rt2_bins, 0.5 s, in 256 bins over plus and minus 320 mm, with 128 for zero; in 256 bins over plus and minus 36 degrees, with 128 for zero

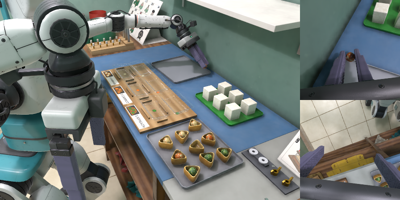R 342 -376 262, 0 0 -100, 0 100 0, 128. L 658 497 67, 60 -35 -72, -51 -86 0, 23. Base. Camera 485 -688 616, -8 83 -55, 100 8 -1

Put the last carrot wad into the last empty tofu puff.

0 128 128 128 128 128 128 0 119 77 140 132 134 127 211 128 128 128
